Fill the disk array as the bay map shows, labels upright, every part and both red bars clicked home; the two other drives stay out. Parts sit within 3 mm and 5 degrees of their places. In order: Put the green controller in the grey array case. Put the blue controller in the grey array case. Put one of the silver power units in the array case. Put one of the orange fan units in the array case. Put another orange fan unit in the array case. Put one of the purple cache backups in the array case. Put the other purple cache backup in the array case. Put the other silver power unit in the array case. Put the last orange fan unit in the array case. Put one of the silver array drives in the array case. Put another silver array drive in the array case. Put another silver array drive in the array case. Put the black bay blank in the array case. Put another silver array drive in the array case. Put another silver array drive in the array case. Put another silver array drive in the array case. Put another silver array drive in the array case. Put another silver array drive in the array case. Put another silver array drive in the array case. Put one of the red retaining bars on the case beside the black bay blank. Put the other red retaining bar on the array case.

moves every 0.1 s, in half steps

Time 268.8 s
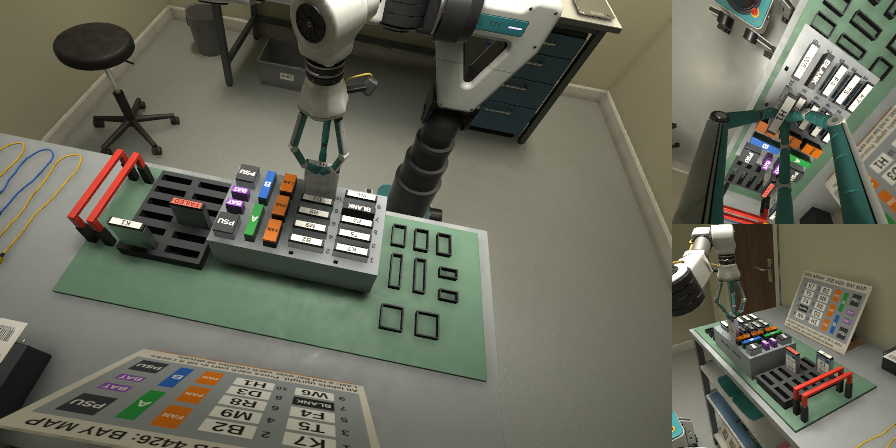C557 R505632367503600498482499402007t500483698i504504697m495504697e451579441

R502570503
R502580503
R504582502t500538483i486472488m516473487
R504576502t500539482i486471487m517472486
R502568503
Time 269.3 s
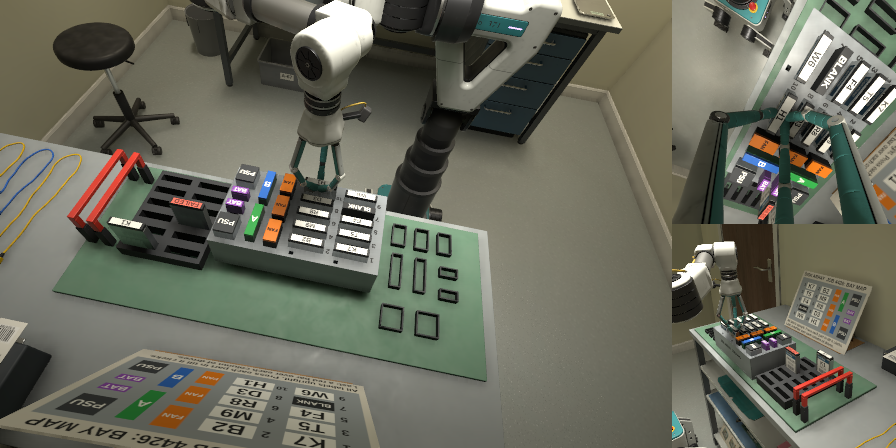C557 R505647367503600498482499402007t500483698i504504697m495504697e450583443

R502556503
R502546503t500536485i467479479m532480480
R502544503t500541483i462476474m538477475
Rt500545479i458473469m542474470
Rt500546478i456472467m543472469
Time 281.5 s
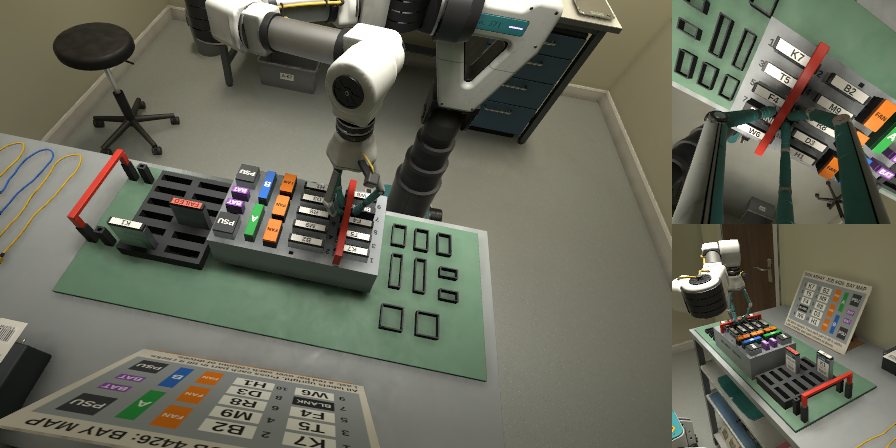C557 R519646354505600496402505518017t500480699i509508697m491508696e454587422

R502502503i522505505m478505506
R502496503m482506505
R502488503i511505503
R502478503i501502501m485506504
R503470505t500503500i493500499m498503502
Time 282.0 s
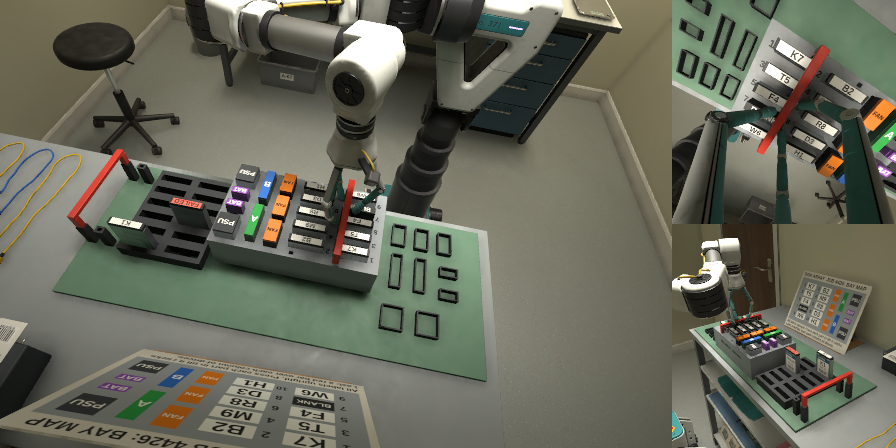C557 R519644354505600497402505518044t500480700i530513702m470513702e454587422

R507472496502500503500t500506500i486496498m517494498e504482488
R510482486504500507500i484493498m519493497e511488469
R515492479505500508500t500504499i493497498m510497497
R516498477505500508500t500514496i484491494m516492493
R512504482t500501500i497499500m502499500
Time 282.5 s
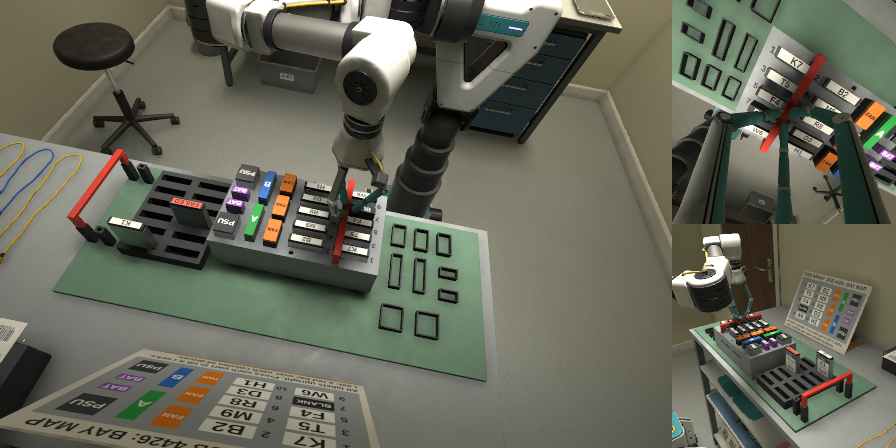C557 R520641351502600499402502518013t500489698i512507698m489507698e456585416

R508512490t500507497i489493496m511493496
R505520497t500493502i504502503m495503503
R503524501
R503524501
R502528503i506504503m494504503
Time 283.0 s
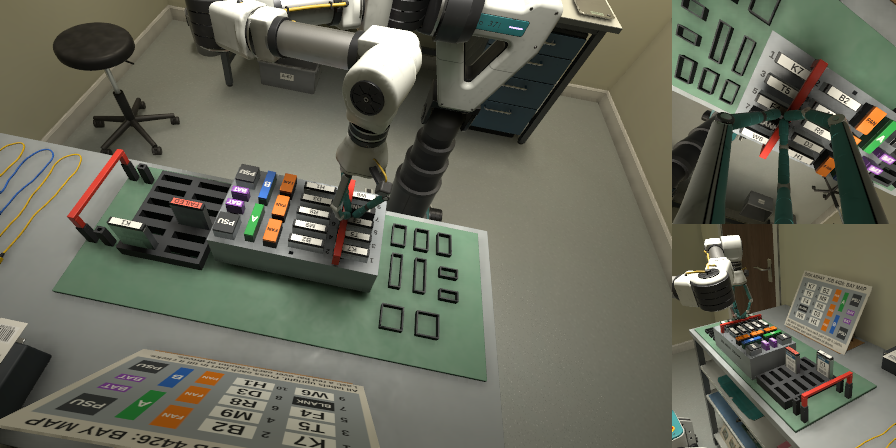C557 R521643350500600500402500519004t500488699i506503697m494503697e457586413

R501528502i508504503m493505503
Ri509505504m493505504
Ri510505505m492506505
Ri512506506m491506506
Ri513506507m491507507
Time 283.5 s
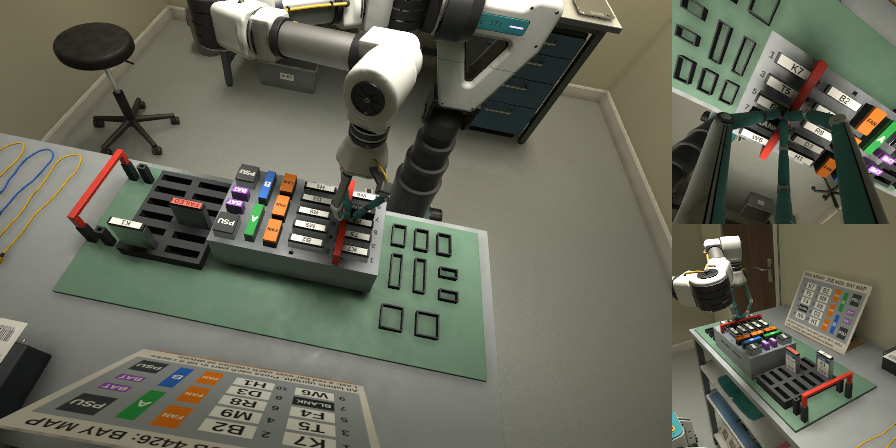C557 R521643349500600499402500519005t500487699i505504696m493504696e457586414

Ri514507507m490507507
Rt500497500i519509507m485510508
R499514503i521510507m484511508
R499502503i522511507m482512508
R499492503t500499500i524511507m480512508
R498484504t500498500i523511506m478513507
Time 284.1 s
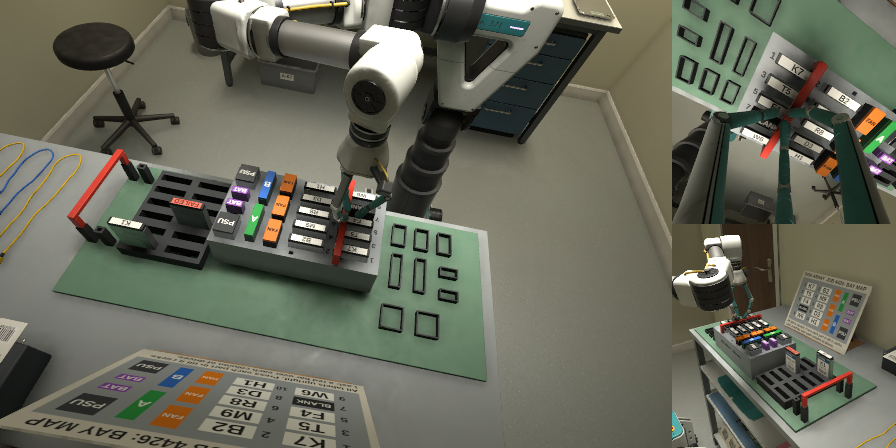C557 R521642349500600499402500518018t500484699i515509700m489507700e457586413

R486478507t500495500i521511504m477513504
R469474511m482510502
R436476515i497499498m493504499
R406480521i486493496m510494496
R379490524i485492496m514491496
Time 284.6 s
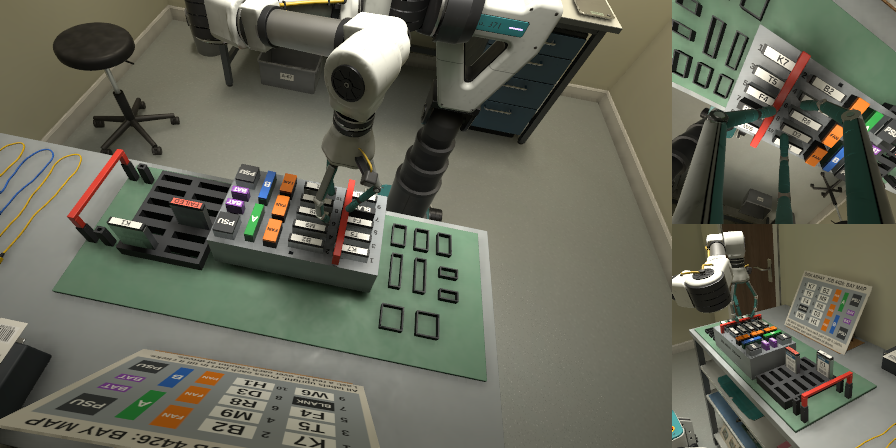C557 R513639351500600500402500519046t500479699i528515702m469518703e455585420

R365494528i490495498m512492497
R358496528
R357496529
R355498530m501500500
R355498530
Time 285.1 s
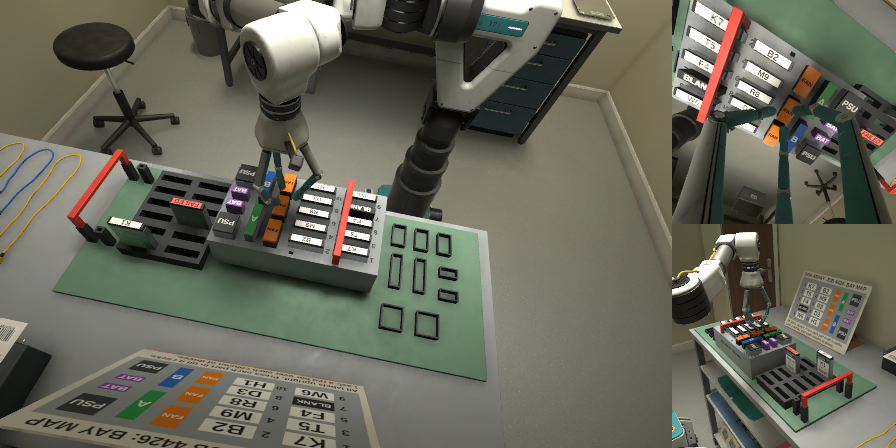C557 R488638355501600500402501519030t500479699i518510700m481511700e450585439

R354498528499500503500
R355496527
R355496527
R357496529
R355498530
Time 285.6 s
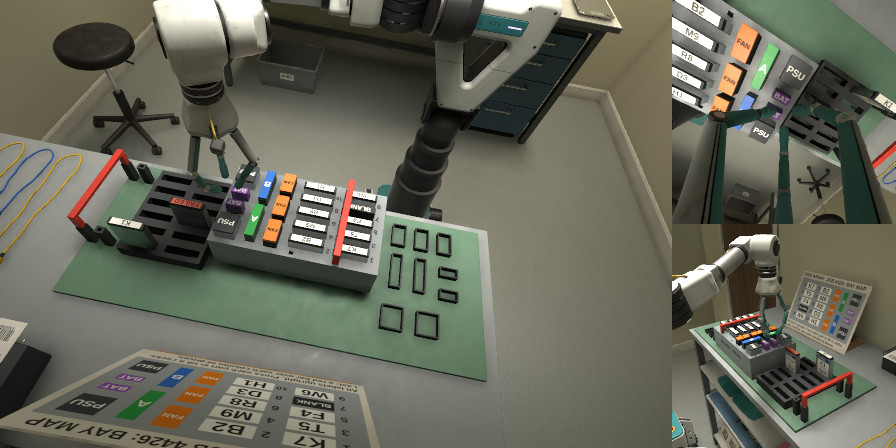C557 R457638361501600500402501519029t500479699i518510700m482511700e450585451

R355498530
R354498528
R355496527
R357496529
R357496529
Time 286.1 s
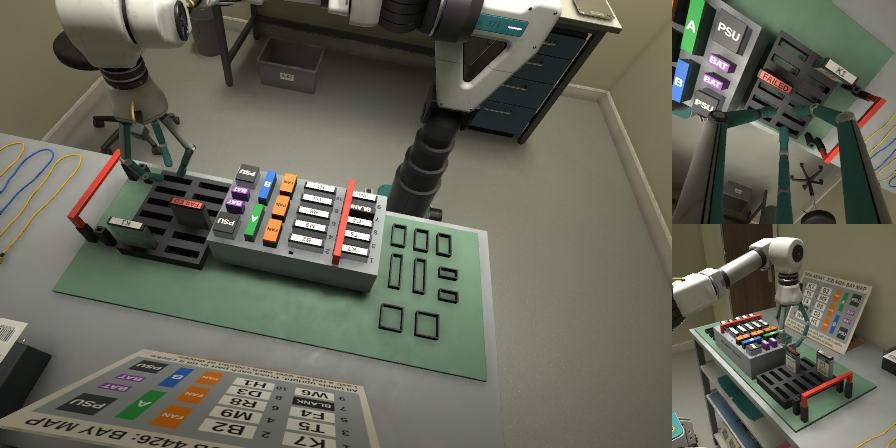C557 R431638366501600500402501519029t500479699i518510700m482511700e450585454

R357498529e498498475
R357498529e498498463
R358500528e499496451
R365508528
R388528523
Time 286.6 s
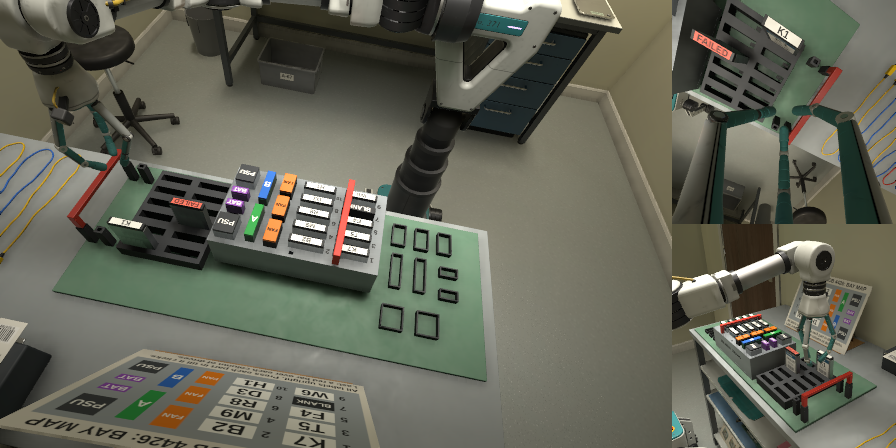C557 R400639372501600500402501519029t500479699i518510700m482511700e450585448

R417550519
R451558513
R475550509
R493532504
hold
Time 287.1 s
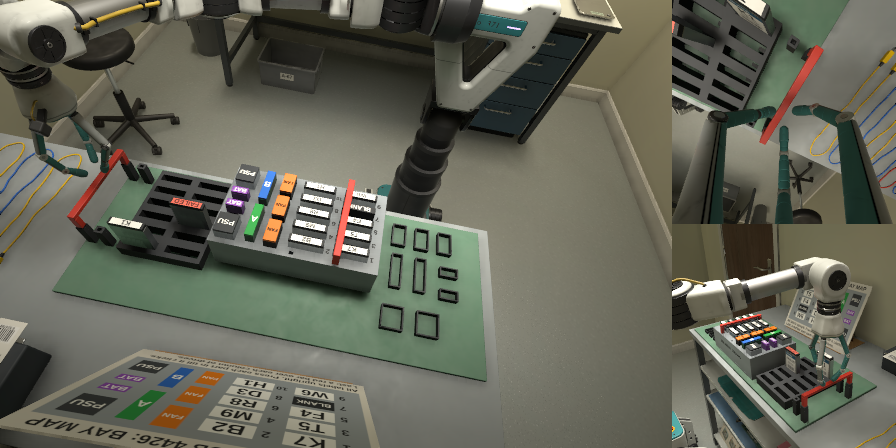C557 R388648374500600500402500519029t500479699i518510700m482511700e450586444

hold
hold
hold
R506510501
R506520501
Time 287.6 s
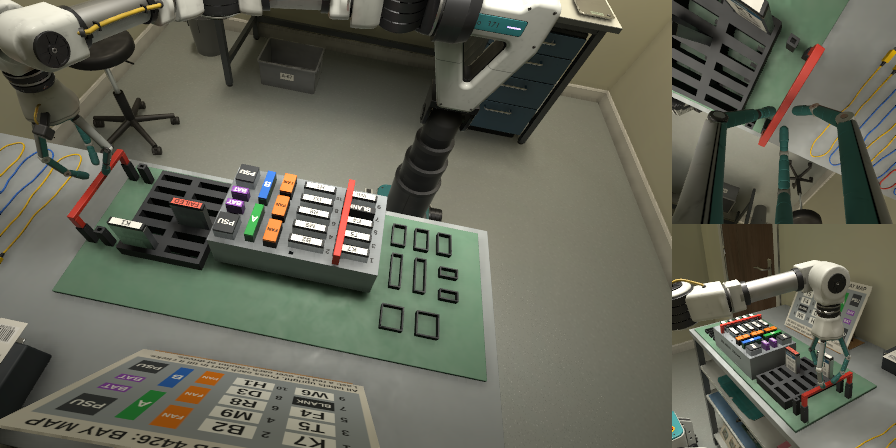C557 R388649374500600500402500519029t500479699i518510700m482511700e450586444

R506528501
R506526501t500503500i497498500m503498500
R504520499t500505500i495497500m505497500
Ri495497500
R504504502t500505500i495497500m505497500
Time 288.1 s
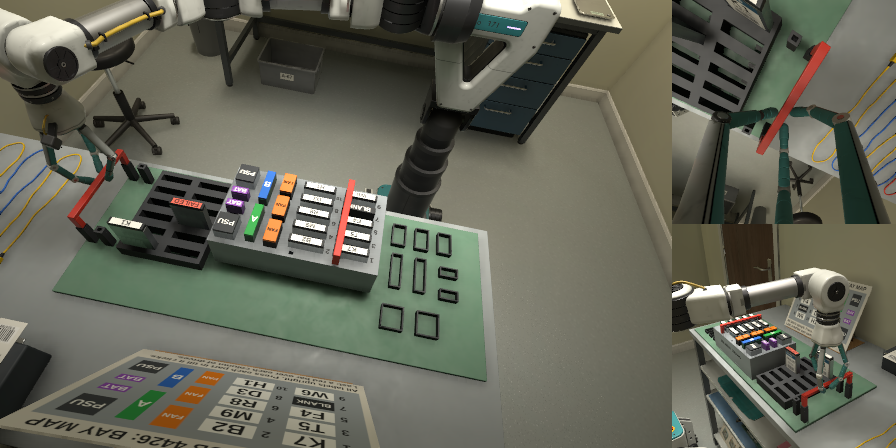C557 R388654374500600500402500519020t500483700i514508700m486508700e450587444

Rt500505498i492496497m507496497
Rt500516494i479488491m520488491
Rt500526489i469481483m531481483
Rt500528488i473480485m528480485
Rt500528488i479480487m521481488
Rt500525490i481480488m519480489
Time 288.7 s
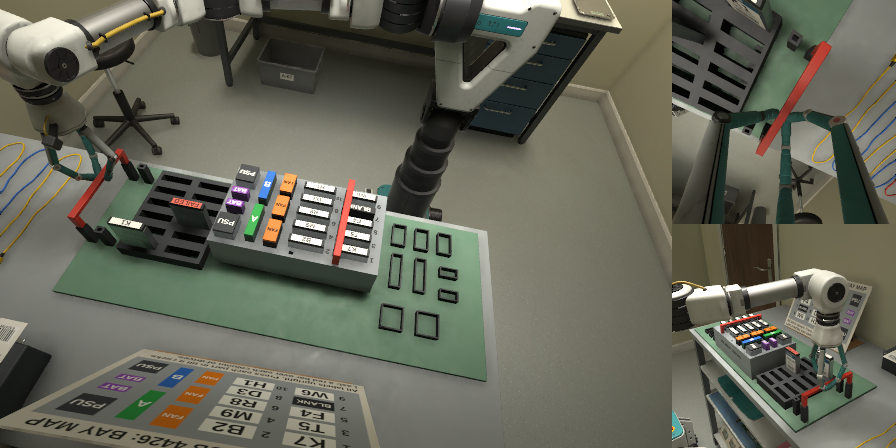C557 R389655374500600500402500519007t500486698i504507697m496507696e450587445

R504494502i481479488
R504484502i482479488m518479489
R504466502
R504436502t500526489i483479488m517479489
R510408501
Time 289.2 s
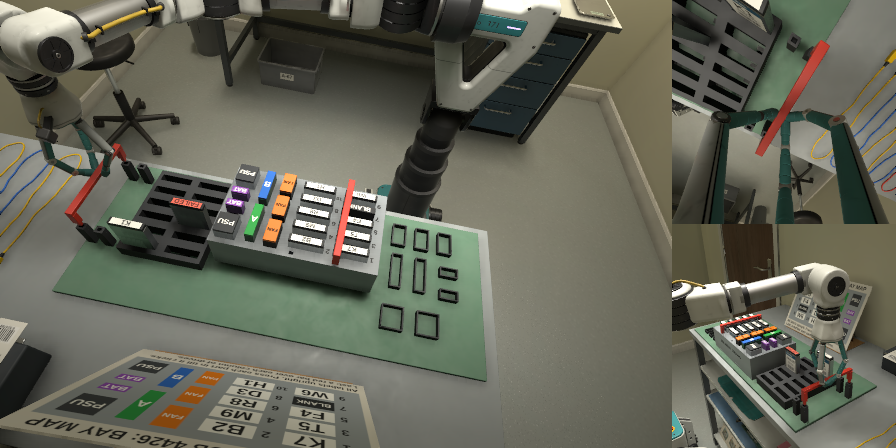C557 R389649374500600500402500519007t500484698i505505697m496505696e450587444

R528388499t500528488i482478487m517479488
R552382495t500529488i482478488m518478488
R584402490
R611428487
R633460485t500530487i483477488m516478489
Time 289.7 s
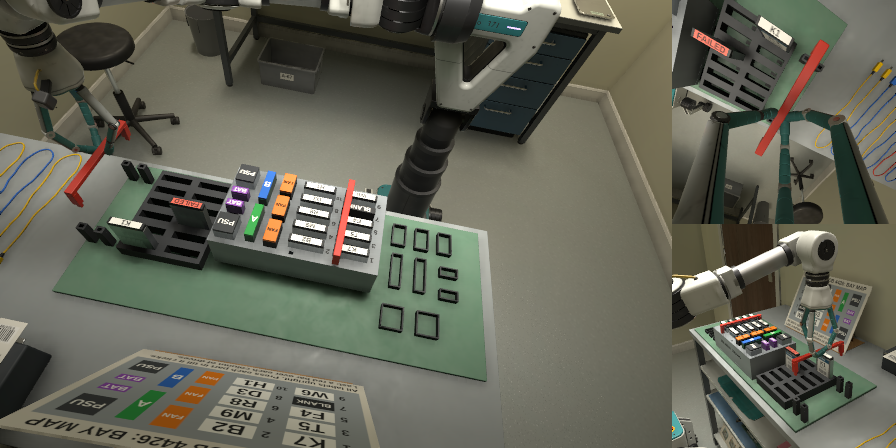C557 R401631372499600499402499519006t500484698i504504696m496504696e450584447

R645480484
R651490483t500531487i484477489m515478489
R653496482
R653496482i486477489m514478490
R653498482
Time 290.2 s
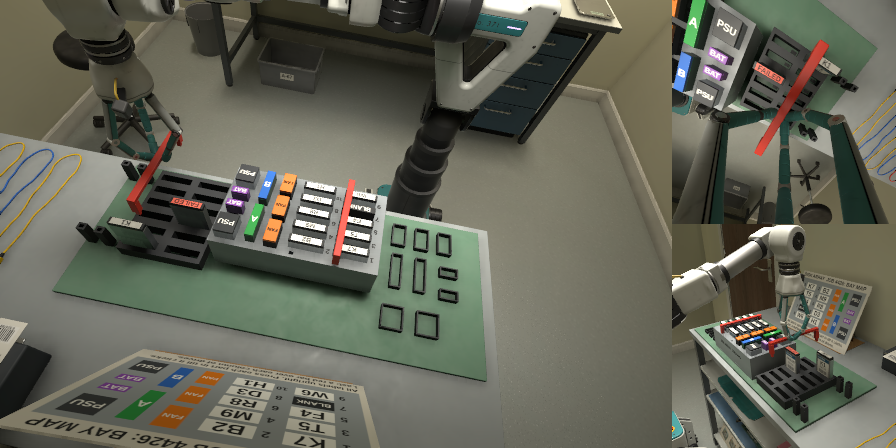C557 R429630368499600500402499519006t500483698i505504696m495504696e450584454

R651498483
R651498483t500532486i487477489m513478490
R651498483e500496481
R650498481i488476490m512477490
R650498481
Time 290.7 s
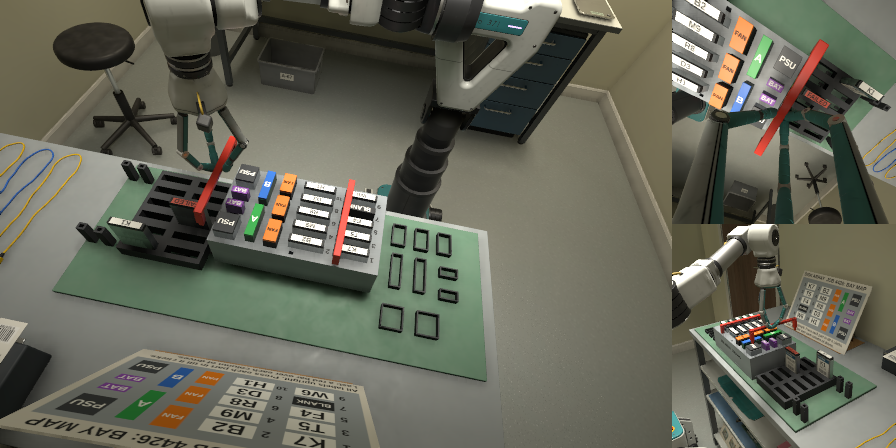C557 R458630363499600500402499519006t500483698i505503696m495503696e450584452

R651498483i489476490m511477491
R651498483e501494447
R648498482e504488440
R641504482
R626512485m510478491
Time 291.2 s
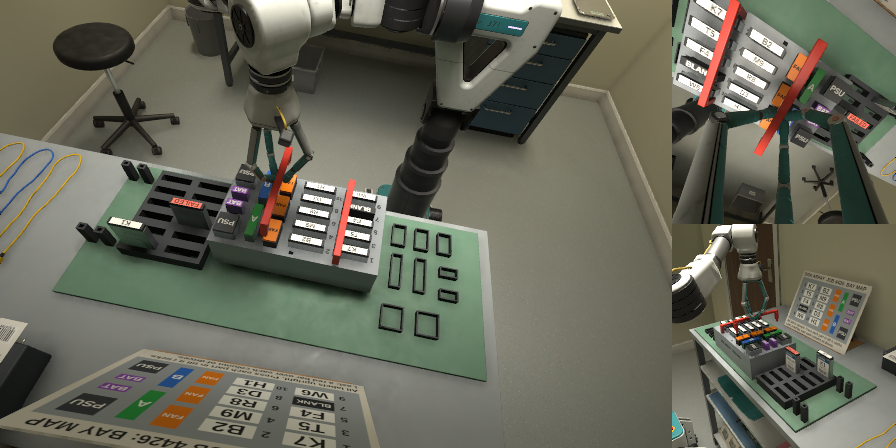C557 R484630360499600500402499519006t500482698i505503696m495503696e450583441

R594526491
R562536496
R532534498
R514526500
hold
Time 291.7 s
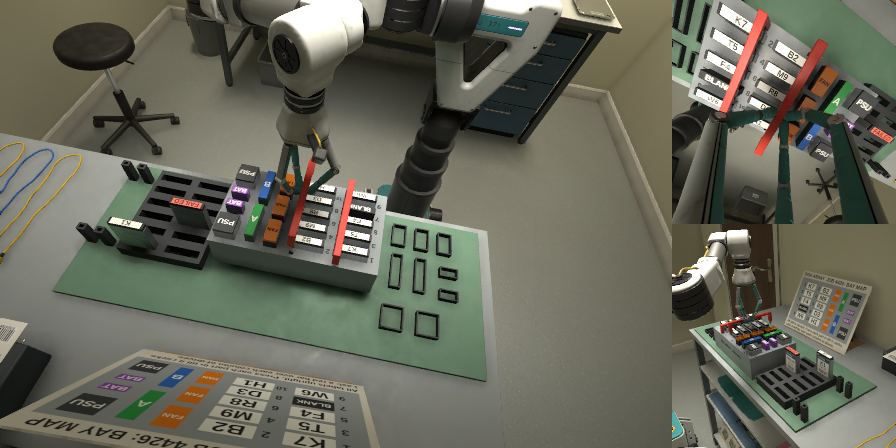C557 R496637358500600500402500519006t500482698i505503696m495503696e451583435

R504506502
Rt500534485i489477491m509478492
hold
hold
hold
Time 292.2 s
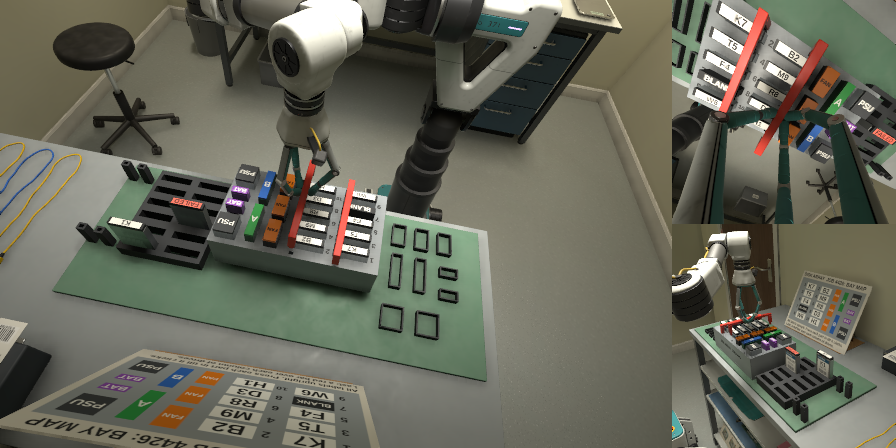C557 R496637358500600500402500519006t500483698i505503697m495503696e451584435

R498500504497502492500
R493506504496504483500
R493512504496504483500
R496518505497502488500
R501520502
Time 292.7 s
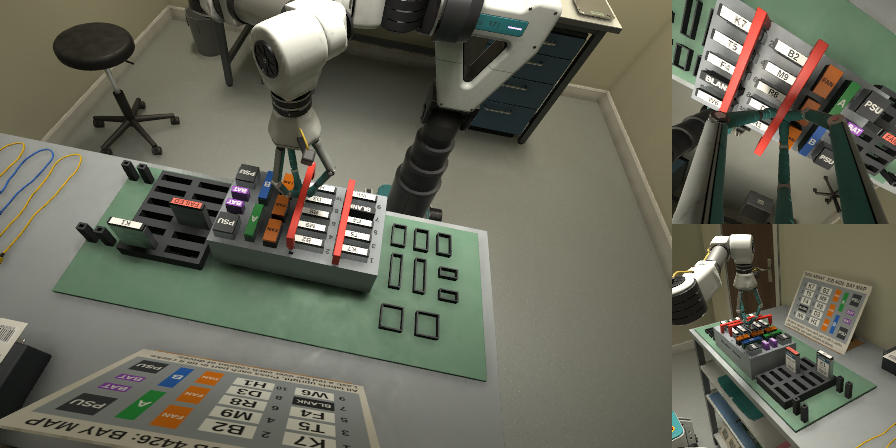C557 R496640358508600498402508520006t500483698i505503697m495503696e450584440

R503520501
R503520501
R504518502
R504518502
R503516501
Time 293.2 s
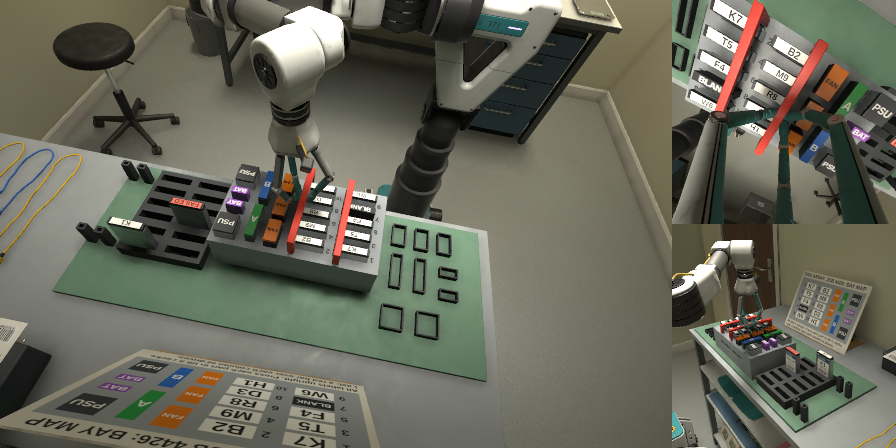C557 R496644358508600498402509520006t500483698i505503697m495503696e450585441

hold
hold
hold
hold
R502502503t500535484i490477491
R502504503t500527489i489488494m510489495
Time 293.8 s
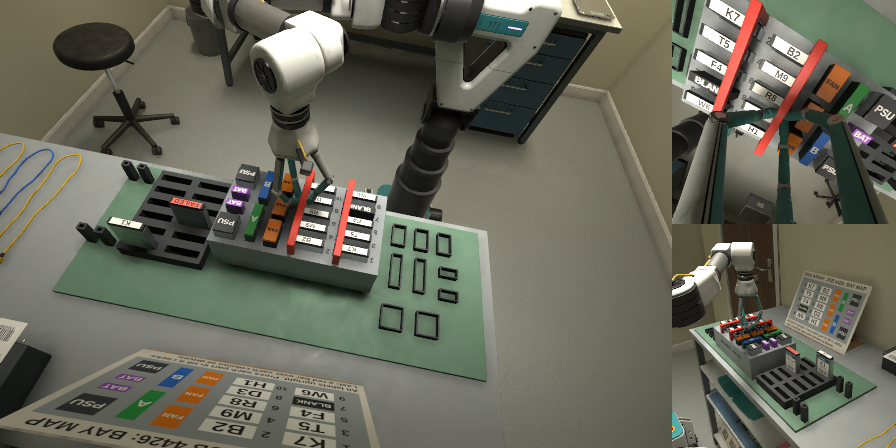C557 R496645358508600498402508520006t500483698i505503697m495503696e450586441

R504504502t500509497i497494498m502494498
Rt500499500i501500500m499500500
Rt500498500
Rt500498500i502500500m498500500
Rt500499500m497500501
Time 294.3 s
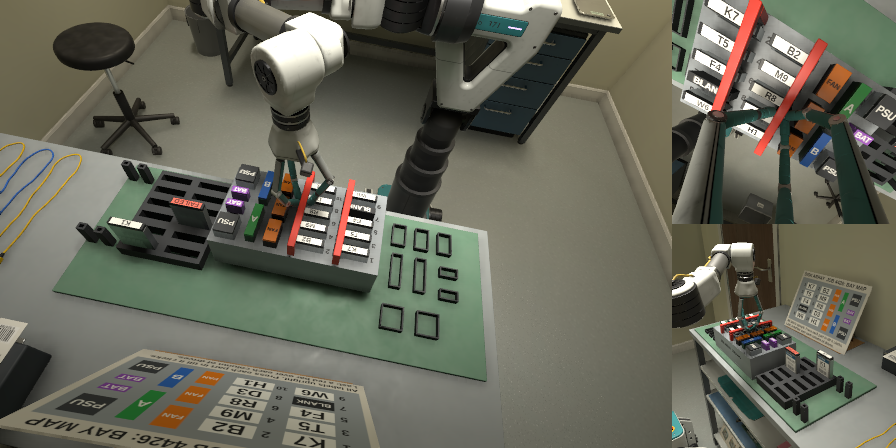C557 R496646358508600498402508520011t500479698i506504697m495504696e450586441

hold
Ri501500500m496500501
hold
R502488503m495500502
R502476503
R502466503m494500502
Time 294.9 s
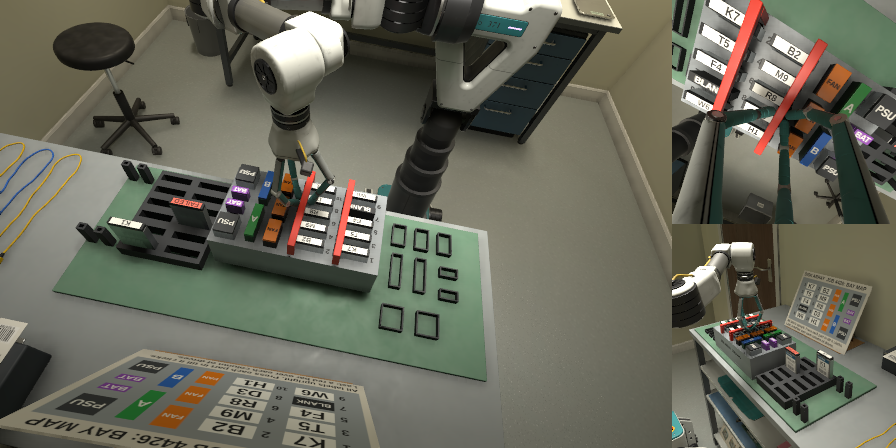C557 R496645358508600498402509520014t500479699i508505697m492505697e450586441

R503462501t500498501i504502502m494502502
R505470497499500503500t500509498i491495497m510495497
R509482492502500506500t500520493i477487489m526487489
R516490485502498511500t500500501i502501502m499502502
R522494479503498512500t500497503i507506504m494506503
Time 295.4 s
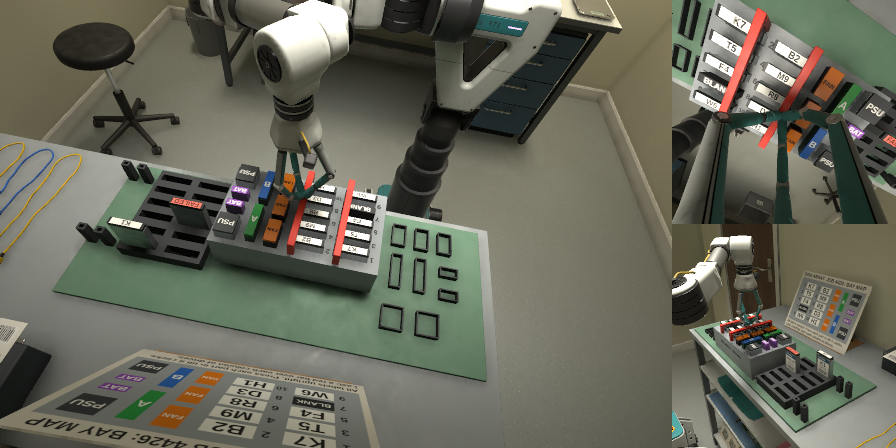C557 R496640357506600498402506520000t500489696i504500696m495500696e451585438

R522496479503498512500t500496504
R517498482502498511500t500503501
R511506491t500503499i496498498m505497498
R505514497t500513495i483490493m517490493
R503520501t500501500i501501500m499501500
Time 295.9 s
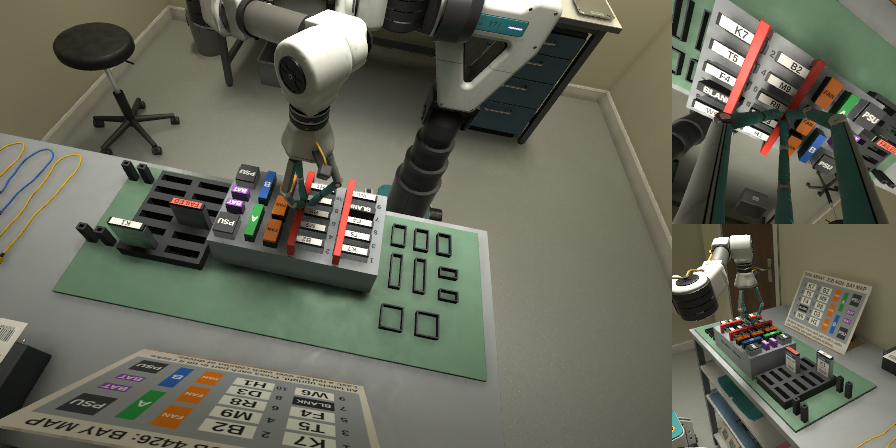C557 R498641354500600500402500518002t500489698i505503697m495503697e452585431

R503524501
R504524502
R502526503i506504503m494504503
Ri508504504m494504504
Ri509505505m493505505
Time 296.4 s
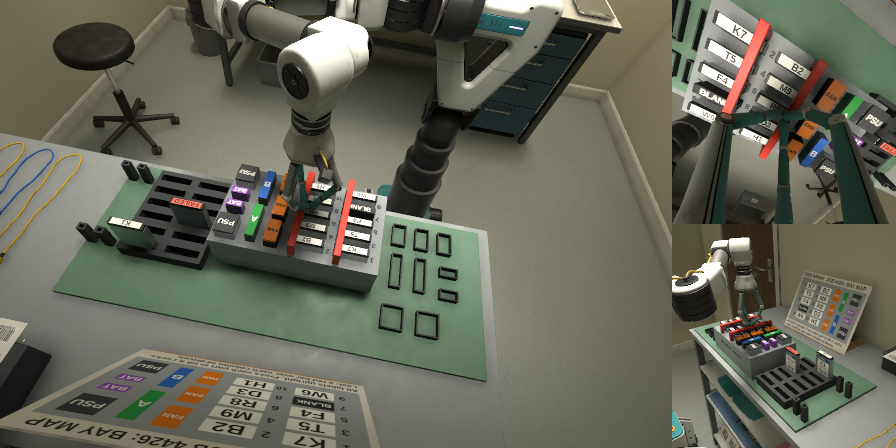C557 R499643354499600499402499518004t500488699i505503696m494503696e452586431

Ri510506505m492506505
R501522502i511507506m491506506
Ri512507506m489507506
Ri513508507m488508507
Rt500496500i518510507m484510507
R501510502i519511507m483511507
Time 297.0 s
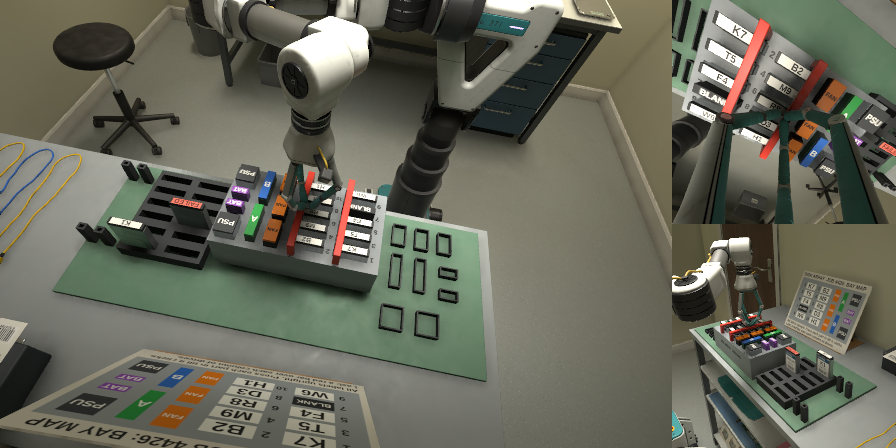C557 R499643354499600499402499518005t500487699i505504697m494504697e452586431

R499500503i521512507m481511507
R499488503i523512507m479512507
R498478504i522511506m480511506
R501464504m484509504
R502448503t500497500i509505500m490505501
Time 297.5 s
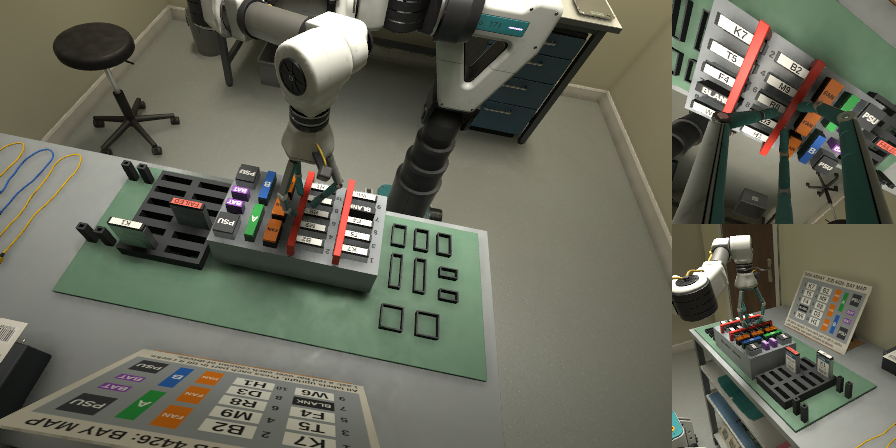C557 R498641354500600500402500518041t500484699i529516704m473516704e452586431

R502418503t500492500i498499497m500499497e503474491
R501394504t500487500i498499496m501499496e506462487
R495374503t500484500i501501497m498501497
R489364505t500483500i508505498m491505498
R483368506t500482500i513508499m487508499
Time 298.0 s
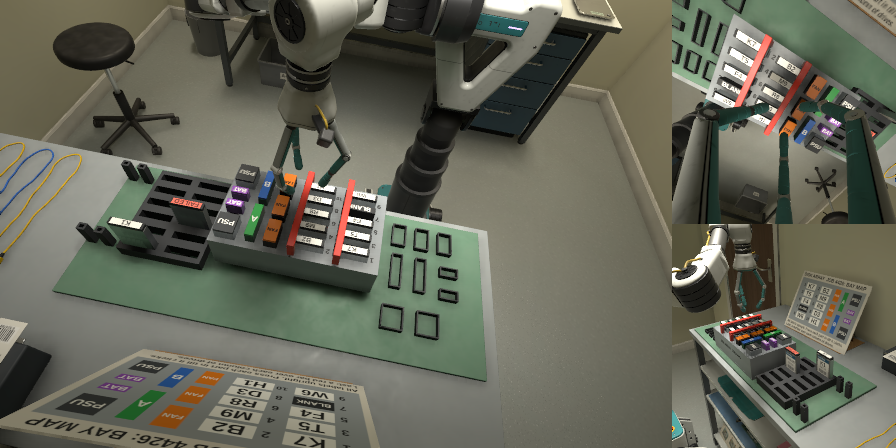C557 R497621354500600499402500519058t500465699i531518700m469518700e453579428

R478378507t500482500i515509499m485509499e508448497
R481404508t500483500i516509500m485509500e507446503
R486432507t500483500i515509500m485509500e504456509
R492460505t500483500i515509500m485509500
Rt500483500i515509500m484509500
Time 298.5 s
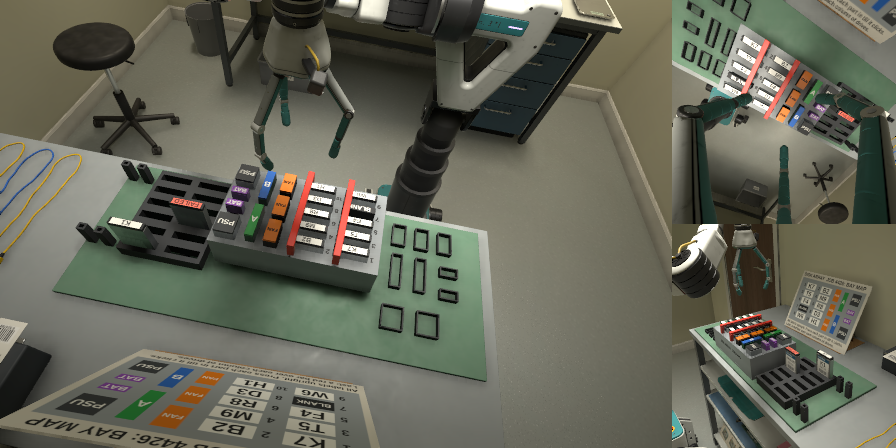C557 R493604355500600499402500518113t500436700i554532699m446532700e454570428

Rt500483500i516509500m484509500
Rt500483500i516509500m484509500
Rt500483500i515509500m485509500
Rt500484500i514508500m486508500
hold
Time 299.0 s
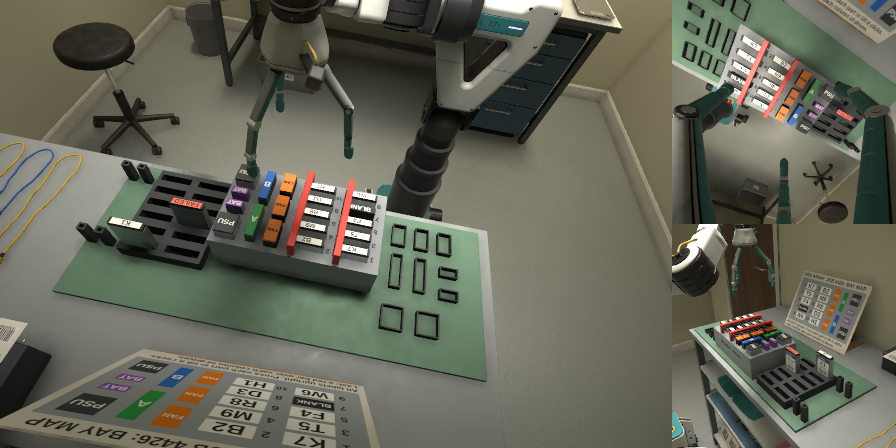C557 R493603355500600500402500518172t500408700i580546700m420546700e454570428

hold
hold
hold
hold
hold
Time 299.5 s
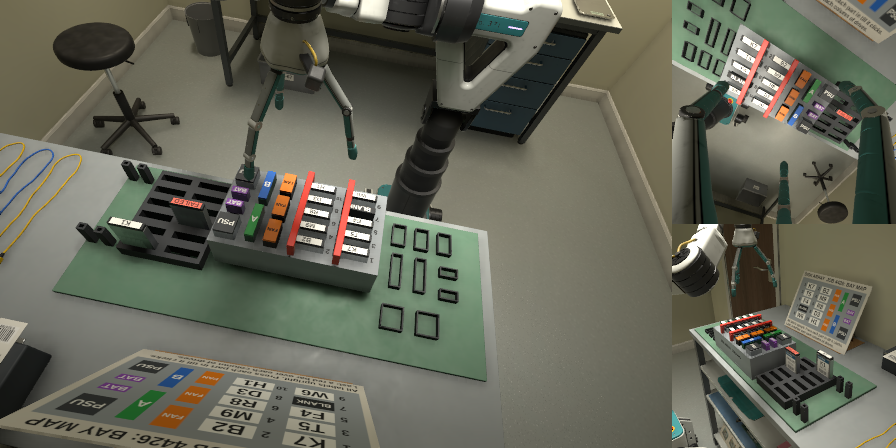C557 R493603355500600500402500518175t500403700i584549700m416548700e454570428

hold
hold
hold
hold
hold
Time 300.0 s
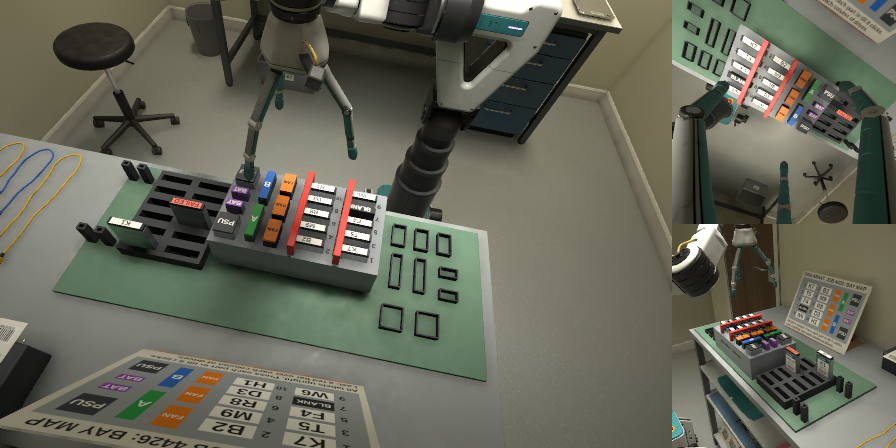C557 R493603355500600500402500518175t500403700i584549700m416548700e454570428

done
